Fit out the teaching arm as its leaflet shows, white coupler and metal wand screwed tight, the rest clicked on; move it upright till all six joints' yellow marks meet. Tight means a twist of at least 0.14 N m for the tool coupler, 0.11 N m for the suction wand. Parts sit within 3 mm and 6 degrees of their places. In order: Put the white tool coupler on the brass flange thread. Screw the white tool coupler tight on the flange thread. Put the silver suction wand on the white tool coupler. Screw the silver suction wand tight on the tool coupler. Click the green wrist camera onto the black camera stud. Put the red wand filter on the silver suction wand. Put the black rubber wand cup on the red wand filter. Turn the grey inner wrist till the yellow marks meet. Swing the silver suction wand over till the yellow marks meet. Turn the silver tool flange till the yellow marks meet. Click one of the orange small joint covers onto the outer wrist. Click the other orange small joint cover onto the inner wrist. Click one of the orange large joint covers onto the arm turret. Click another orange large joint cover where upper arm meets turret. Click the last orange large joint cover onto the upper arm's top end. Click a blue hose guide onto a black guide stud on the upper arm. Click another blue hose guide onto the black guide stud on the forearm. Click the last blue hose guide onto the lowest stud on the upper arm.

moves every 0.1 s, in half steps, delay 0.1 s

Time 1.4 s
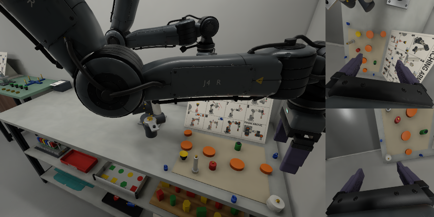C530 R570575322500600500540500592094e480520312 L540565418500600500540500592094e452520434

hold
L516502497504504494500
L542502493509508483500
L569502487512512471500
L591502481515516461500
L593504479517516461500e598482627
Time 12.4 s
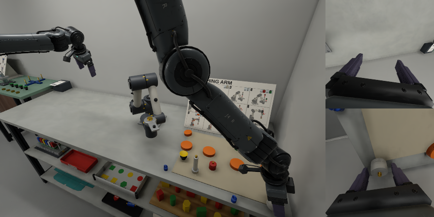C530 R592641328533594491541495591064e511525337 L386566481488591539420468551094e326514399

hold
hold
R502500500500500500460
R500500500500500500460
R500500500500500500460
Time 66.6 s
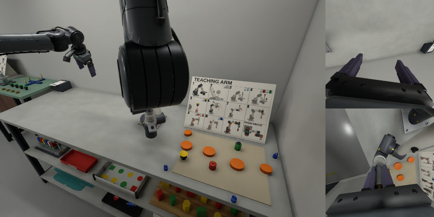C530 R482582395497600500560502580017e496518310 L386566481488591539420468551094e326513399

R502504498496604498500
R502504498496606498500
R502504498496606498500
R500504498496600498500
R500504498496578498500
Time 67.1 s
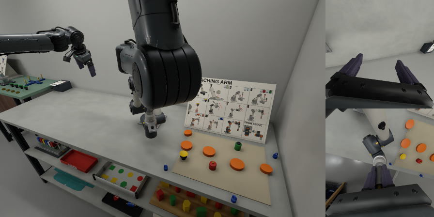C530 R482582395497600500599503485017e502520316 L386566481488591539420468551094e326514399

R500504498498552500500
R500504498498528500500
hold
hold
R500502500
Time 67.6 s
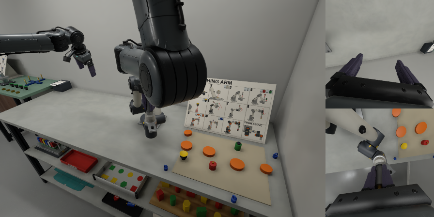C530 R482582395497600500592502461017e503520317 L386566481488591539420468551094e326514399

R502500500498500500515
R502500500498500500510
hold
hold
hold
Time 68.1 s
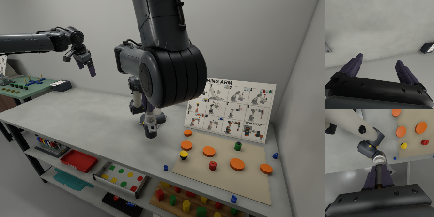C530 R483582395497600500592502461024e503521317 L386566481488591539420468551094e326514399

hold
R500500500500496500500
R498500500500474500500
R498500500500446500500
R500500500502422500500
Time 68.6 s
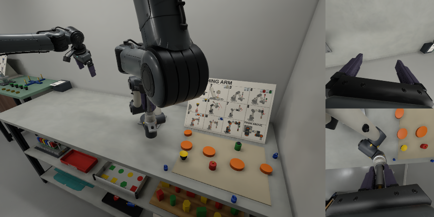C530 R483582395498600499598502481027e504520317 L386566481488591539420468551094e326514399

R500500498502404502500
R500500498502398502500
R500500500504398500500
R500500502504396500500
R500500500502396502500
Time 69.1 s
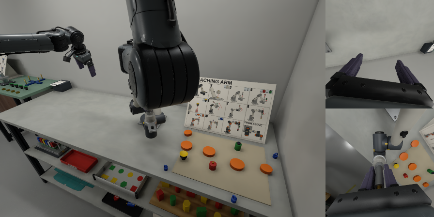C530 R483582395498600499579502561027e499519312 L386566481488591539420468551094e326514399

R500500500502396502500
R500500500504396502500
R500500500504398500500
R498500500502396500500
R500500500502396500500
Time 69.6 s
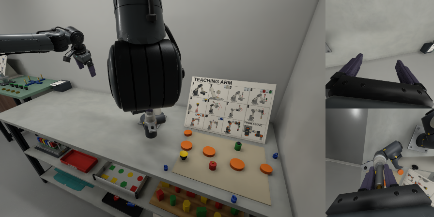C530 R483582395498600499481500598027e493517308 L386566481488591539420468551094e326514399

R500500500502398502500
R500500500502398502500
R500500500502396502500
R500500500502396500500
R500500500504398500500
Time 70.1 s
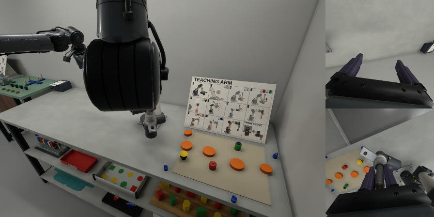C530 R482582395498600499408498538027e487516306 L386566481488591539420468551094e326514399

R502500500504396502500
R500500500502396502500
R498500500502396500500
R500500500502398500500
R502500500502398500500
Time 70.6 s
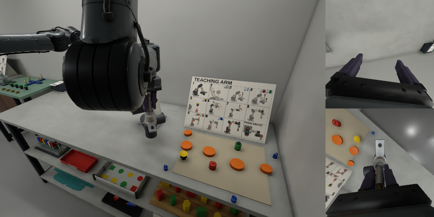C530 R483582395498600500418498443027e480516307 L386566481488591539420468551094e326514399

R500500502502402500500
R500500500502424500500
R500500500500448500500
R500500500500474500500
hold
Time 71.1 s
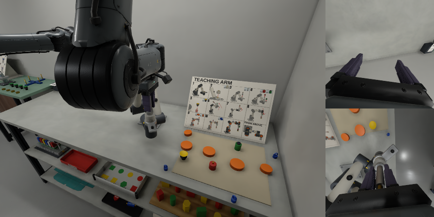C530 R483582395498600499466499406027e477517308 L386566481488591539420468551094e326514399

R500500498
R500500498500500500473
R500500500
hold
hold
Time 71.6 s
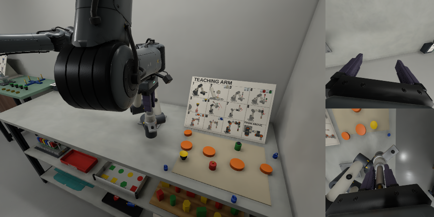C530 R483582395498600500467499406020e477517309 L386566481488591539420468551094e326514399

hold
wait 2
R498502502
R498504502500506500500
R498504502500528500500
R498504502500552500500
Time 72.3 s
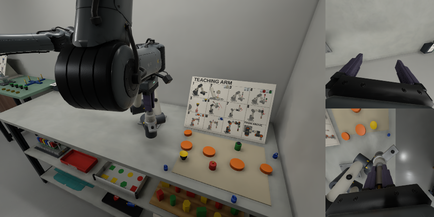C530 R483582395498600499462499407017e478517308 L386566481488591539420468551094e326514399

R498504502498578500500
R498504502498596500500
R500504502498604500500
R500504502498606500500
R500504502498606498500
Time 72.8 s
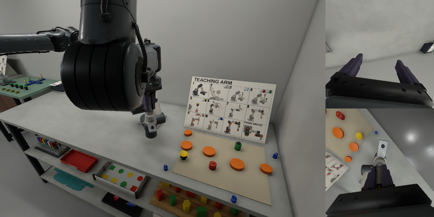C530 R483582395497600499407497464017e482516306 L386566481488591539420468551094e326514399

R500504502500604498500
R500504502500606498500
R500504504498606498500
R502504504498606498500
R502504502498606498500
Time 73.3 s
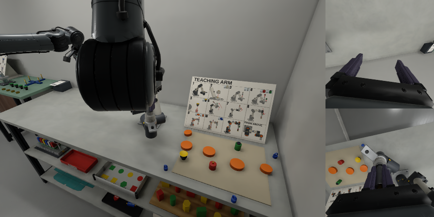C530 R482582395496600499419498559017e487516306 L386566481488591539420468551094e326514399

R502504502498604496500
R502504502498604496500
R502504502498606496500
R502504502496604496500
R502504502496606496500
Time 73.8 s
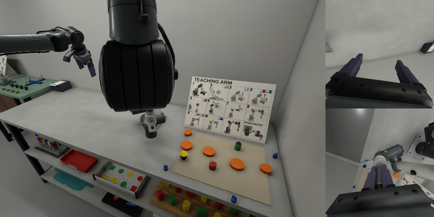C530 R482582395497600500495500600017e491517308 L386566481488591539420468551094e326514399

R502504500496606496500
R502504500496606498500
R502504500496604498500
R502504500496604498500e528508522
R502504500496606498500
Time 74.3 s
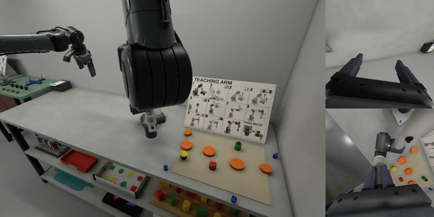C530 R482582395497600500586503550017e499519313 L386566481488591539420468551094e326514399

R502504500496606498500
R502504500496602498500
R502504500496580498500
R500504500498554498500
R500504498500530498500
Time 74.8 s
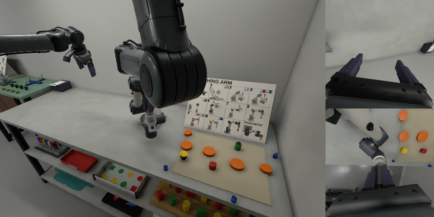C530 R483582395497600499595503469018e504521319 L386566481488591539420468551094e326514399

hold
hold
R500502500500502500515
hold
R500500500
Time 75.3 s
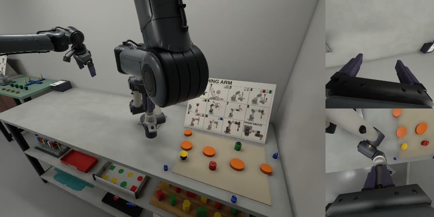C530 R483583395497600500592503462017e504521319 L386566481488591539420468551094e326514399

hold
hold
hold
hold
hold
R510498521
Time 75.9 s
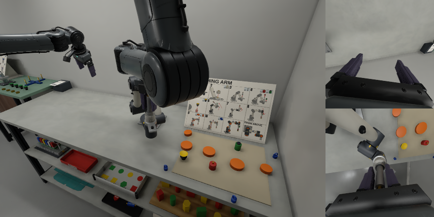C530 R483583395497600500592502461032e504521319 L386566481488591539420468551094e326514399

R521498543498496498516
R546506547496474494500
R569516533493450490500
R585526514491432489500
R594534501491422485500
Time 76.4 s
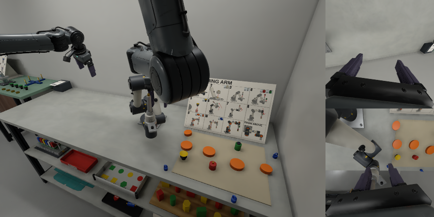C530 R497586404505600495600495494048e506523326 L386566481488591539420468551094e326514399

R598540493491422485500
R600546491491426487500
R598548491491430487500
R597548489493430486500
R599548489493430486500e461498487
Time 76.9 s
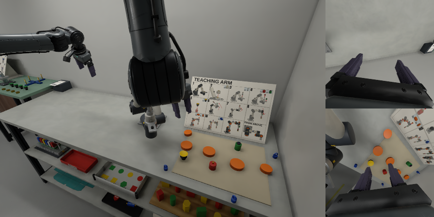C530 R524598402521598495578486561048e494524322 L386566481488591539420468551094e326514399

R597550489493430486500e485496491
R598548493493432486500e508498495
R598550491493432486500e526498498
R598548493493430486500e544494499
R598546493493430488500e560490502
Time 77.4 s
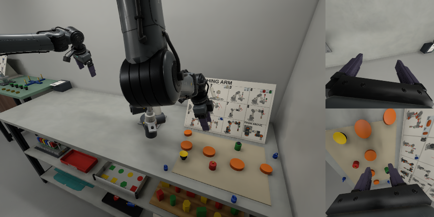C530 R551612399533594505522487597048e497523322 L386566481488591539420468551094e326514399

R596546495493432488500
R594548495493432486500
R592548495493432488500
R588546494493434488500
R572534493493448490500
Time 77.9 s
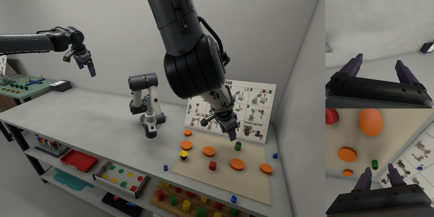C530 R577625397536591520458496591048e518519326 L386566481488591539420468551094e326513399

R550524494496464494500
R528516498498478496500
R514508499498488498500
R506502500
R504500500
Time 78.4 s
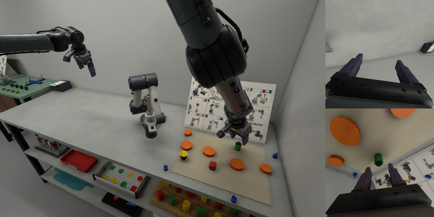C530 R584629396534591525441500581048e525517331 L386566481488591539420468551094e326513399

hold
hold
hold
R502520502
R504542506502498500500
R505546508
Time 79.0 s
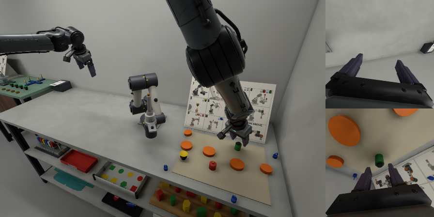C530 R585634397534591526441500580048e525519336 L386566481488591539420468551094e326513399

R506540506
R506528504
R502514502
R502506498
hold
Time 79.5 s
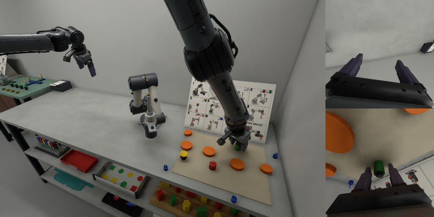C530 R586640397534590526440499580048e526520346 L386566481488591539420468551094e326513399

R500500502
R500500502500500500460
R500500500500500500460
R500500500500500500460
R500500500500500500460
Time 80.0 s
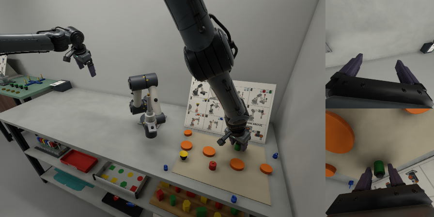C530 R586640398534590526440499580038e526520346 L386566481488591539420468551094e326513399

R500500500500500500469
hold
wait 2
R496476496
R487450493498502500500
R469434484
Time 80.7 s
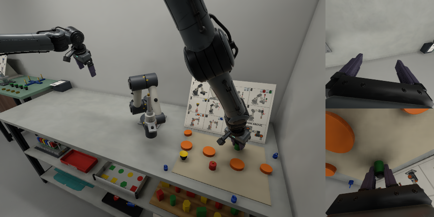C530 R586637397534591525441500580027e525519338 L386566481488591539420468551094e326514399

R445428486500498500500e488476393
R421436484
R405448485502496502500
R399456485
R401458485500498500500
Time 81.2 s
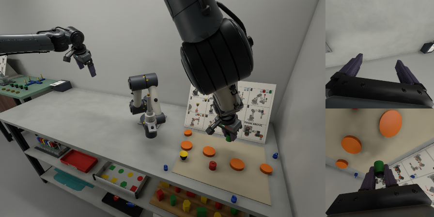C530 R566620393533591526439499580027e518513313 L386566481488591539420468551094e326514399

R401456485500496500500
R399456485
R399456483500496502500e481474453
R399456485e485474459
R403456485500498500500
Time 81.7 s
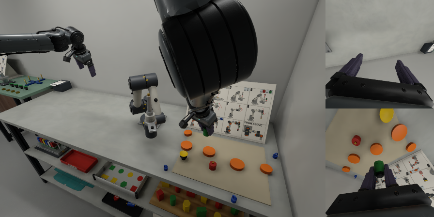C530 R539607389532591527437499578027e512506299 L386566481488591539420468551094e326514399

R399458485500498500500
R399458485500496500500
R401456485500496500500
R401456483
R401458485500498500500
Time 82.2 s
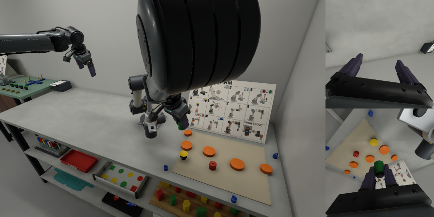C530 R511595385530591528435498576027e504503293 L386566481488591539420468551094e326514399

R401458485500496500500
R407462485
R429480489500498500500
R456502495
R480512497
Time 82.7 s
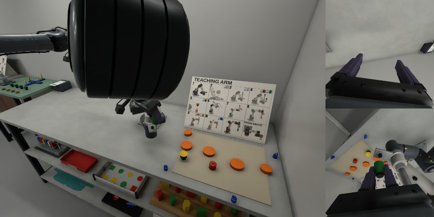C530 R488587382529591529433498574027e490505292 L386566481488591539420468551094e326514399

R494512500
R500508500
hold
hold
hold
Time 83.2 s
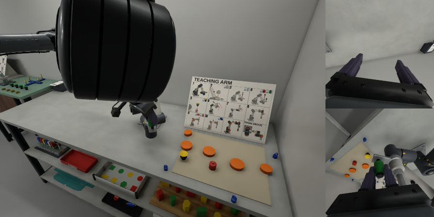C530 R487589382529591529433498574027e489505292 L386566481488591539420468551094e326514399

hold
R500504500502500498500
R500506500504500498500
R500508500504500498500
R502510500
R500510500
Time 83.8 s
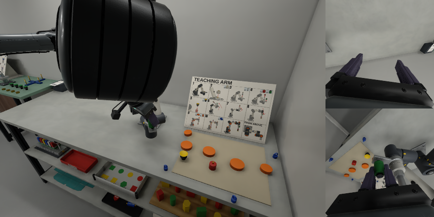C530 R487591382531590531433498574027e490505292 L386566481488591539420468551094e326514399

R500508500
hold
hold
hold
R500506500
R500510500
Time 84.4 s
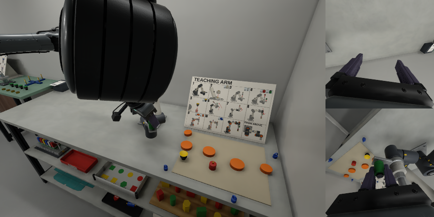C530 R487592382531590531433498574027e490506293 L386566481488591539420468551094e326514399

R500510502
R500510502
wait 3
R500504500
R500502500
R500500502
R500498502
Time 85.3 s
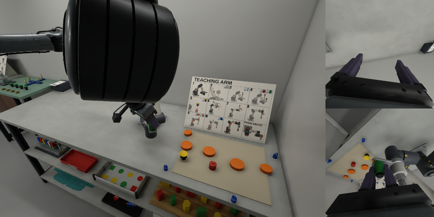C530 R487593382530590531433497574027e490506293 L386566481488591539420468551094e326514399

hold
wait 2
R500500500502500498516
hold
hold
R500500502500500498500
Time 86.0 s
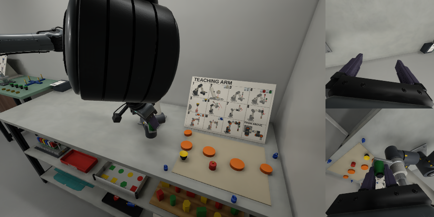C530 R487593382530590531433497574027e490506293 L386566481488591539420468551094e326514399

hold
R500500500
hold
hold
hold
hold
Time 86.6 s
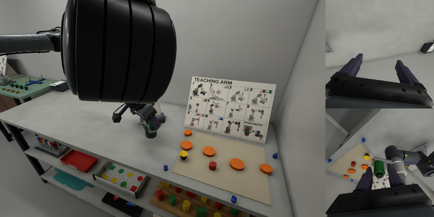C530 R487593382531590531433498574043e490506293 L386566481488591539420468551094e326514399

R498478496 L494518504
R491456491 L489540513502498498500
R472452478500500498500 L483562519502496496500
R449460468502502496500 L478576524502494496500
R431480457502504494500e449480484 L476584524502494494500
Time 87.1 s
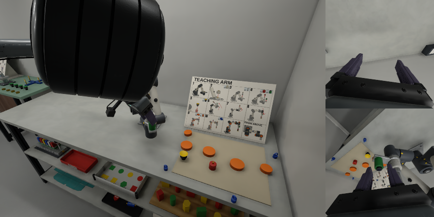C530 R481584378532590531433498575043e484502289 L383579485489591539418470548094e333517393

R420498454 L478582526504496494500
R431504459500502496500 L484566521504496496500
R448504470500502496500 L485546515502496498500
R471502486 L491524509
hold
